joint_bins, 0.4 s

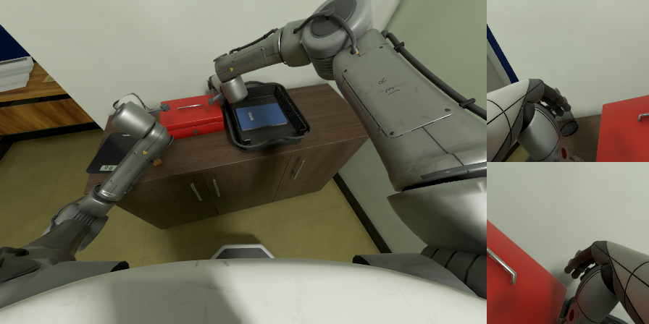R joints 102 17 -114 63 -148 26 -76, 818 111 104, 43 19 -89, 80 38 47, 77, tips 11 3 134, 25 97 136, 7 97 136, -12 98 132. L joints 22 38 -24 122 -14 -94 75, 641 357 143, 48 13 -87, -65 -61 -45, 77, tips 11 -5 134, 25 -98 135, 7 -98 135, -11 -98 131. Torso joints 596. Camera 127 -3 553, 57 -1 -82, -2 -100 0

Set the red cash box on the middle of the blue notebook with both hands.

128 117 128 118 135 130 124 162 128 129 128 128 128 128 128 128 128 128 128 128 121 126 126 126 118 131 134 193 128 128 128 128 128 128 128 128 128 128 128 128 128
